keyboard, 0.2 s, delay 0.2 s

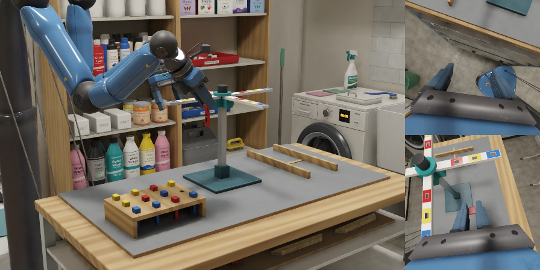R 13 304 1513, 52 77 36, 58 -1 -81, 19. L -124 416 2038, 33 92 -21, -71 9 -70, 84. Base. Camera 612, 0 26 97, 100 0 0

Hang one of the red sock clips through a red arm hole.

R> d26 r28 w28 x9
